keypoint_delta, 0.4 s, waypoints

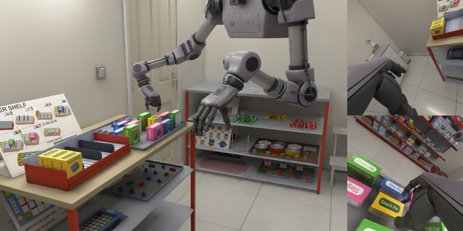R -126 419 1816, -10 99 5, 83 11 -54, 32, tips 15 14 124, 23 78 126, 5 44 74, -11 40 66, -27 38 60. L 117 290 979, 0 100 0, 91 0 41, 96, tips 15 12 123, 26 -105 124, 5 -106 125, -16 -106 122, -40 -102 103. Base. Camera 558, 0 25 97, 100 1 0

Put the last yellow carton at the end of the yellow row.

R499500499505501498497500503t500500500i500500500m500500500r500500500l500500500 L500500499 B494496497
